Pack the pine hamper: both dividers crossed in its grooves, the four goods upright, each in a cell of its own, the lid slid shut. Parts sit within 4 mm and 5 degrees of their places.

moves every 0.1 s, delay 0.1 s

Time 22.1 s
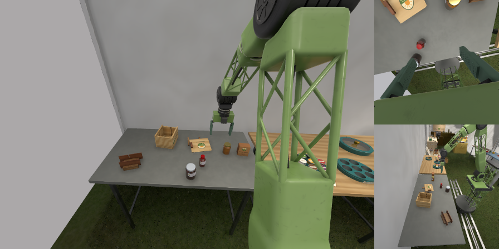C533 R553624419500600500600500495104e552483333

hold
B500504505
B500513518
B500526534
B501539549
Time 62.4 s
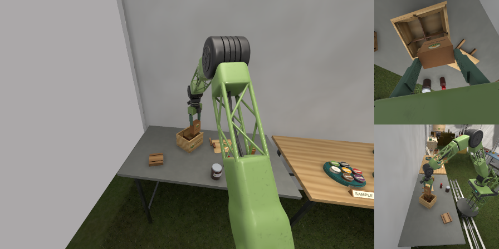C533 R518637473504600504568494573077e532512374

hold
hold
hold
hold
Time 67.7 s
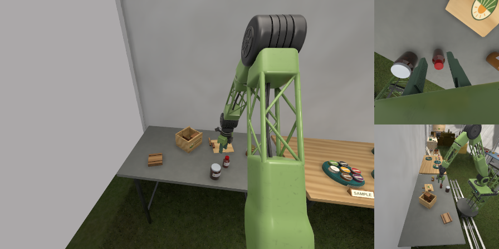C533 R565664419500600501569499572045e562500361

R511503488
R505501495
hold
R500500500
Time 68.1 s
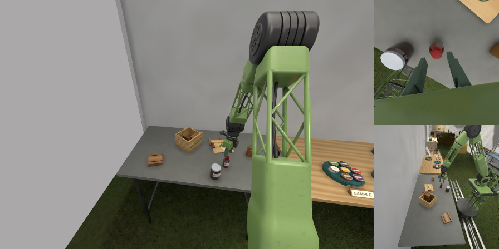C533 R570665415500600501569499572045e564500360

hold
hold
hold
R500506500
R500512500
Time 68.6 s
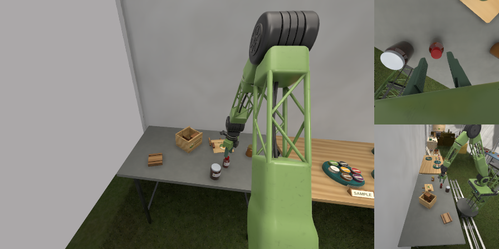C533 R570665415500600501569499572045e564500361

R500516500
R500516499
R500513500
R500510500
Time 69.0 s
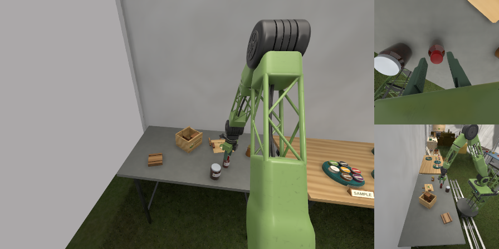C533 R570672414500600500569500572045e564504365

R500505500
hold
R500500500
hold
R500500500499500500476
hold
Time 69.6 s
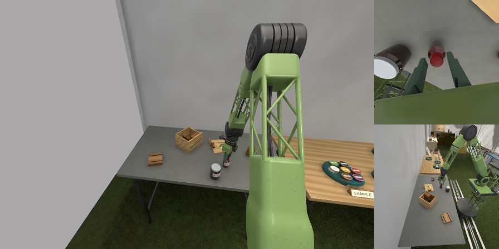C533 R570674414500600500569500572045e564505367

hold
hold
hold
hold
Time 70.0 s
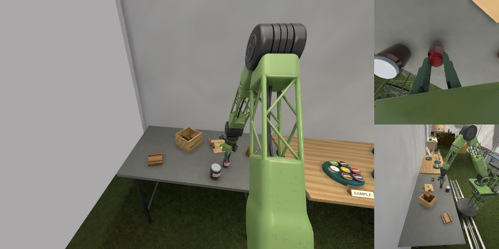C533 R570674414500600500569500572027e564505367

R500500500500500500491
hold
hold
R500491500
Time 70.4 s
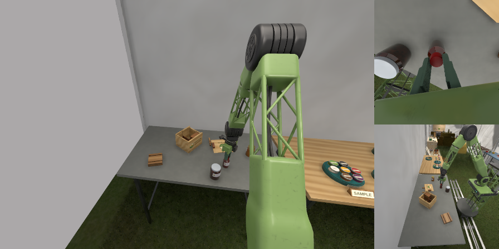C533 R570674414500600500569500572026e564505367

R499480501
R495464503
R490452507
R480448514500502500500
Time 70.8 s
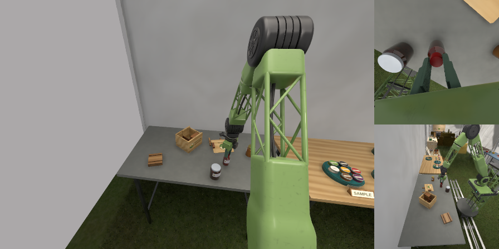C533 R568662415500600499569500572026e562497356

R469452521501503500500
R459464529500504500500
R454473532500504500500
R451484536500504500500
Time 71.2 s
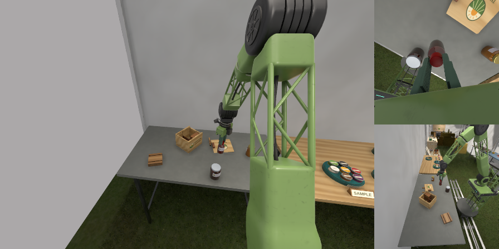C533 R554644426500600500573500569026e551493351

R449490536500505501500
R449495536501505501500
R449498536501504500500
R448500536500505500500
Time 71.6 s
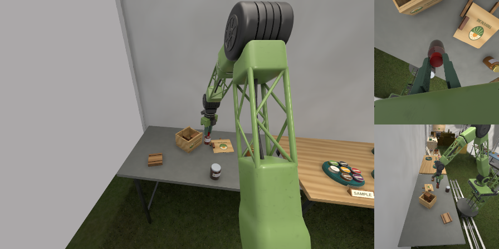C533 R532639441500600500577500564026e539499358

R450501536500505501500
R456501531501504501500
R464499525501503500500
R475500518501502500500
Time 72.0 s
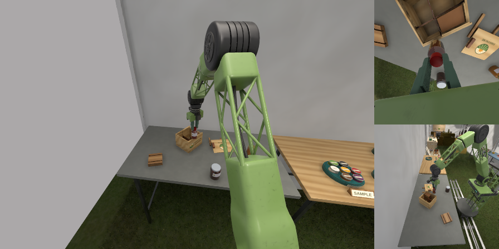C533 R513640454500600500581500559026e531505365

R486500511
R494499504500501501500
hold
R500500500500500500500
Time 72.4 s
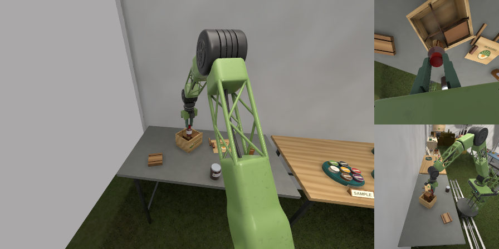C533 R505640460500600500582500557026e527509369

hold
hold
hold
R501508499
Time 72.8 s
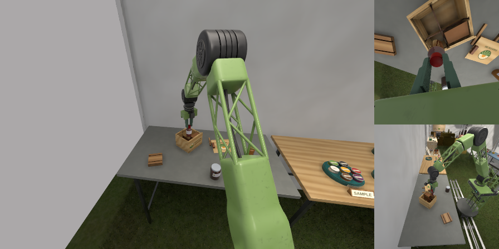C533 R505640460500600500582500557026e526509368

R501518499
R501533500499500500500
R500544500
R500549501
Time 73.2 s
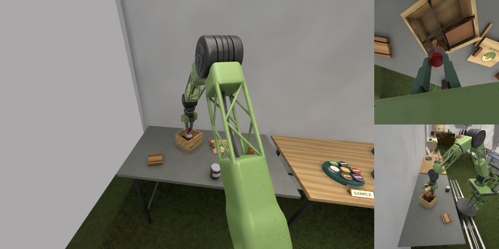C533 R506653460500600499582501557026e525514375

R500544500
R500533500
R500524499
R500515499
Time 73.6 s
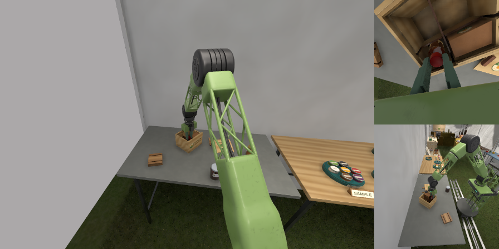C533 R506669460500600499582501557026e524522382

R500510500
R500505500
hold
hold
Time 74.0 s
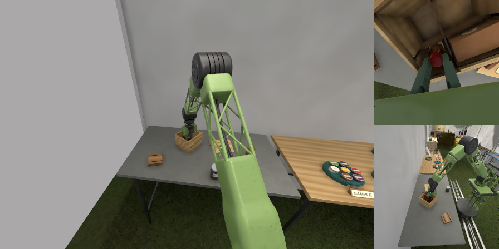C533 R506672459500600499582501557026e523524383

hold
R500500500500500500510
R500500500500500500504
hold
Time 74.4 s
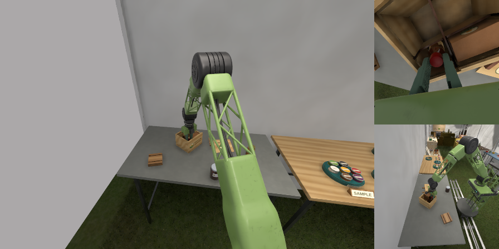C533 R506672459500600499582501557037e523524383

hold
hold
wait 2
R500491500
R500480500
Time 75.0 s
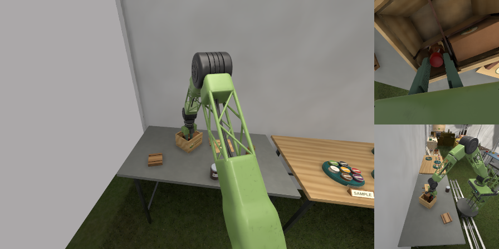C533 R506672459500600499582501557030e523523383

R501464497
R504456493
R512461481
R520476469500500500540
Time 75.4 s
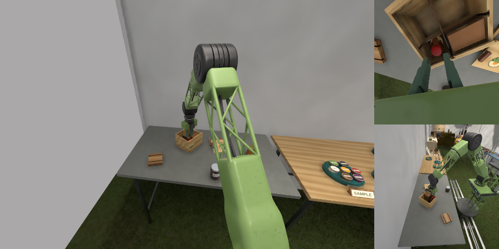C533 R507656457500600499582500557030e527512373

R527494459500500500540
R532505451500500500540
R534511447500500499529
R533511447
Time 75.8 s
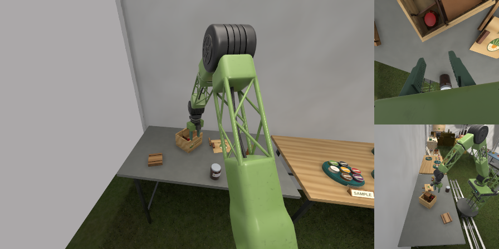C533 R519654438500600500582500557067e534502362

R533511447
R534511447
R533511448
R532511449
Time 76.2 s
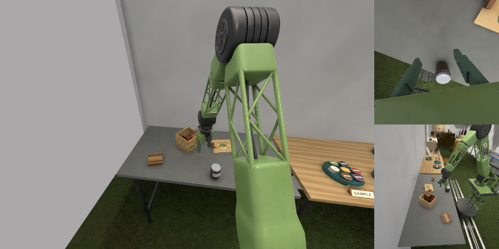C533 R534659415500600500582499557075e541496355

R529510455
R523507463
R516505475
R510504485
